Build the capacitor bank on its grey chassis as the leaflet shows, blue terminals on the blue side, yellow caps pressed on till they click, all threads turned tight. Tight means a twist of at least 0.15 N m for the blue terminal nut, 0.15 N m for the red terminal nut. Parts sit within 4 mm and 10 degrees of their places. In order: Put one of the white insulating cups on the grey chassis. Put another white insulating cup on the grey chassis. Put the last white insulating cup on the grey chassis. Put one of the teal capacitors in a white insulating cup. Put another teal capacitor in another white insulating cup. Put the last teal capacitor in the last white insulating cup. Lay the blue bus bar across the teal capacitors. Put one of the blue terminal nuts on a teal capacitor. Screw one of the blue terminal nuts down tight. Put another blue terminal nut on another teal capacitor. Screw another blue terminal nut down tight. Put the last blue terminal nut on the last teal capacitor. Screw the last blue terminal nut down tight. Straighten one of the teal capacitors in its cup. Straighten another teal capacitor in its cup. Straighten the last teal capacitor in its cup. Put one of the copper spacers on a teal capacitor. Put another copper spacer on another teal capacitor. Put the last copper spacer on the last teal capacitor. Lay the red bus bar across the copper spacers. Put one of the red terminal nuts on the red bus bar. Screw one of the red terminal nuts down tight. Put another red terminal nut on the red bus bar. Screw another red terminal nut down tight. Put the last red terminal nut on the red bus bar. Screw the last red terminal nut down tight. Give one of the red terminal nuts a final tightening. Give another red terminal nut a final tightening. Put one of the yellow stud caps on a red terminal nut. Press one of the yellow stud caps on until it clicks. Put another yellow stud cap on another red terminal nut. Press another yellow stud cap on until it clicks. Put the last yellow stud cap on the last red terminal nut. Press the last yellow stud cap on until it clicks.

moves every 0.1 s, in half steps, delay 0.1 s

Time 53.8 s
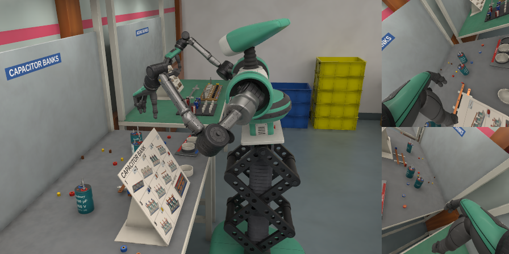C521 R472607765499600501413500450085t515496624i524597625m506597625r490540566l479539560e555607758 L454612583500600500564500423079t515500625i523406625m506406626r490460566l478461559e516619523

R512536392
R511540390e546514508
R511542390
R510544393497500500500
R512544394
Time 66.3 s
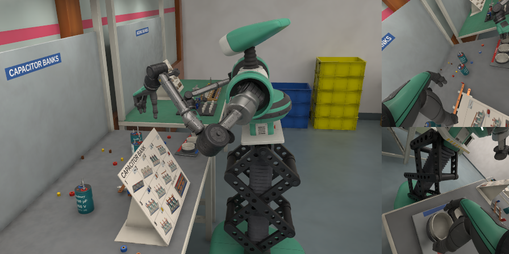C521 R507687712503600500533499406079t515499624i524594626m506593626r490541561l478540555e569617759 L454612583500600500564500423079t515500625i523406625m506406626r490460566l478461559e516619523

Rr500499503l500499503
Rr500500501
Rr500500501l500500501
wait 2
R500476500 L480504486500494500500t500501500i500499500m500499500
R498450504500504500500 L458512473500488500500
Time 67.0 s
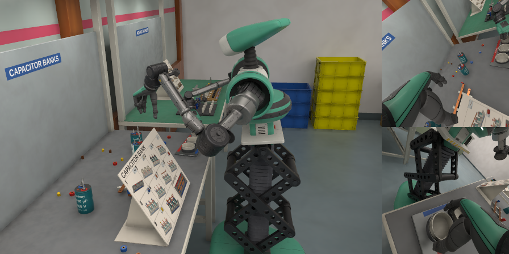C521 R507686712503600500533499406079t515500624i524594626m506593626r490540566l478539560e569616759 L453612582500600500565500424080t515501625i523406625m506406626r490460566l478461559e516619523

R489434520500514500500 L436524457500482500500
R479434537500526500500 L424536449500478500500
R472438553500534500500 L419546446500472500500
R467446560500538500500 L419550446500470500500
R467452563501538502500 L419552446498468501500
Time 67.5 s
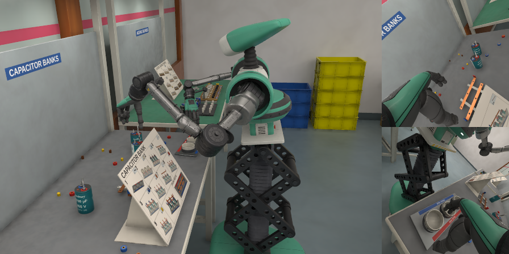C521 R503671720502600500515499401079t515500624i524594626m506594625r490540566l478539560e573610760 L436621571501600500577500437081t515501625i523405625m506405626r490460566l478461559e516619524

R467458560501538502500 L417552445498468501500
R469460559500538500500 L417554445500468503500
R468462557500538500500 L417554445500466503500
R469464559501538502500 L419554446498466501500
R470466557501536502500 L419554446498466501500
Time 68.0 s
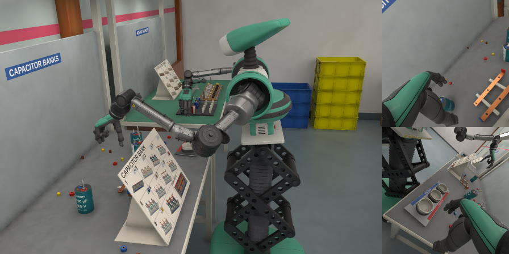C521 R494661735502600500481500402079t515500624i524594626m506594625r490540566l478539560e576604761 L416635556501600500592499460081t515501625i523405625m506405626r490460566l478461559e512622528

R470466557501538502500 L419554446500468503500
R469466556500538500500 L419556446500470503500
R469466556500538500500 L422556446498472501500
R468466557500536500500 L426552451498474501500
R467466560501538502500 L440542462500480503500
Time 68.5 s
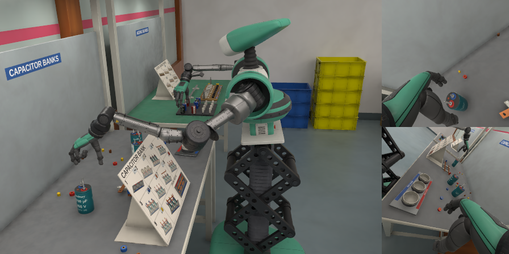C521 R485652751501600499447500415079t515500624i524594626m506594625r490540566l478539560e576602762 L395650541501600500599499487081t515501625i523405625m506405626r490460566l478461559e500619541

R469468562501538502500 L456530474500486503500
R467466563501538502500 L476516484
R466466564501536502500
R462470570501536502500
R461476571501534502500
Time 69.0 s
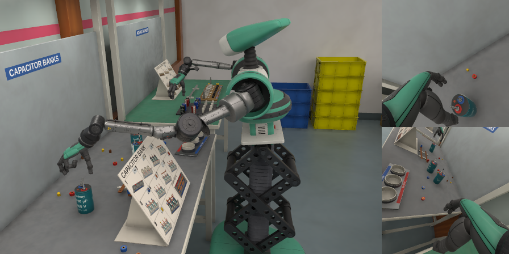C521 R477644766501600500424500435079t515500624i524594626m506594625r490540566l478539560e573603761 L389654538500600500600500493081t515501625i523405625m506405626r490460566l478461559e495615546

R466488561500528500500
R474500546500520500500
R487504525501512502500
hold
R501500502
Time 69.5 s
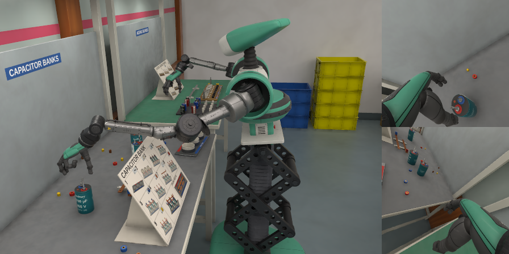C521 R471643778500600499413500450079t515500624i524594626m506594625r490540566l478539560e565607760 L389654538500600500600500493081t515501625i523405625m506405626r490460566l478461559e495615546

hold
hold
L507512499500506500500
L513526497500510500500
L515536493500512500500
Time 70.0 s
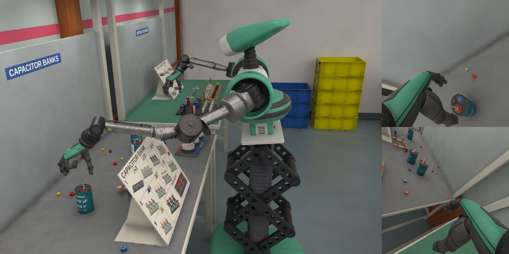C521 R471643778500600500413500450079t515500624i524594626m506594625r490540566l478539560e566607760 L390657537500600500599500490081t515501625i523405625m506405626r490460566l478461559e496617545

L510538494500512500500
L507540496500512500500
L503542500500512500500
L501540502500508500500
L501540502
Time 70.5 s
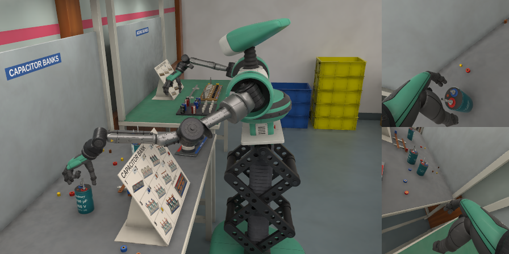C521 R471643778500600500413500450079t515500624i524594626m506594625r490540566l478539560e566607760 L392666537500600500598500480081t515501625i523405625m506405626r490460566l478461559e497620545

L502536499
L502530499
L500518500
hold
hold
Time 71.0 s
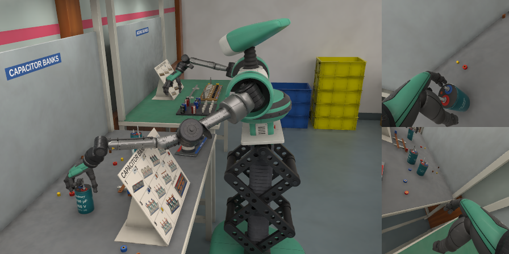C521 R471643778500600500413500450079t515500624i524594626m506594625r490540566l478539560e566606760 L392673537500600500598500480081t515501625i523405625m506405626r490460566l478461559e497621547

Lt500498500i500503500m500502500
Lt500493500i500508500m500508500
Lt500489500i500512500m500512500
Lt500490500i500512500m500512500
Lt500490500i500499500m500512500
Lt500501500i500499500m500500499
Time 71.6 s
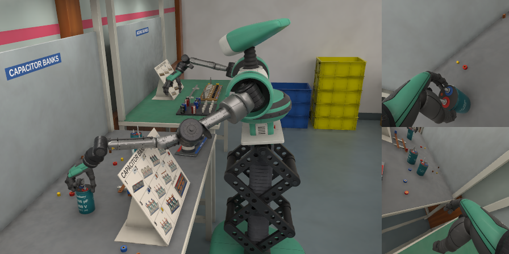C521 R471643778500600500413500450079t515500624i524594626m506594625r490540566l478539560e566606760 L392673537500600500598500480060t515492625i524416626m506418626r490460566l478461559e497621547

Lt501491500i500506500m500503499r500499499l501500499
Lt501479497i499513499m500509497r500500497l501500497
Lt502472496i499515499m500514497
Lm500514497r500500497l501500497
Lt502471495i499517498m500517497r500500497
Lm500516497l501499498
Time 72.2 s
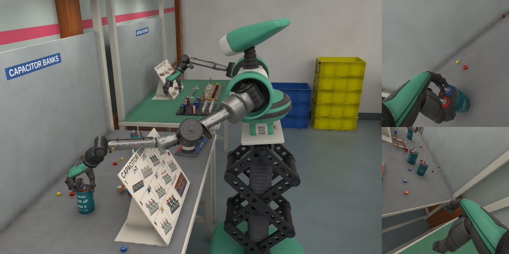C521 R471643778500600500413500450079t515500624i524594626m506594625r490540566l478539560e566607760 L392673537500600500598500480057t515489625i524417626m506418625r491460563l479461556e497621547

Lr499500497l500500498
hold
Li498516498r500499497l500500498
L502494499
L502472499500502500500
L503444503500504500500t502470494r499499498l500499499
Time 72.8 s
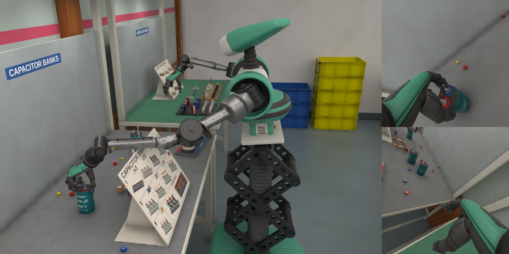C521 R471643778500600500413500450079t515500624i524594626m506594625r490540566l478539560e566607760 L392673537501600500598499480056t515490625i524417625m506419625r491459558l479461552e497621547

L508420522501512502500
R503498500 L520416544500522500500
L532428570500530500500r500498499l500499499
L542444588500534500500
L551462599500538500500e523522480
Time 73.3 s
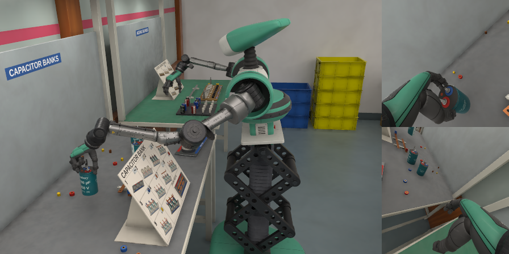C521 R471643778500600500413500450079t515500624i524594626m506594625r490540566l478539560e566606760 L397655550500600499592500461056t515489625i524417625m506419625r490457556l478459551e500623542

L554470602502540499500
L557478602502540499500
L555482600502540499500
L557486596502540499500
L556488592502542499500
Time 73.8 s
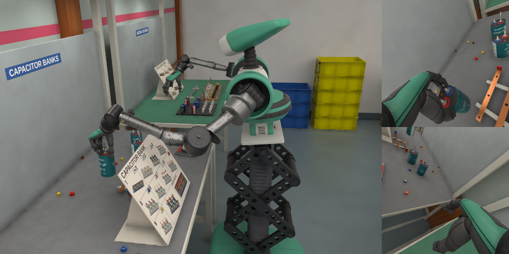C521 R471643778500600500413500450079t515500624i524594626m506594625r490540566l478539560e566606760 L409651572500600499576499435056t515489625i524417625m506419625r490457556l478459551e504627540

L557490591503542500500
L558492588503542500500
L558492585502540499500
L559494584502540499500
L558494582502540499500
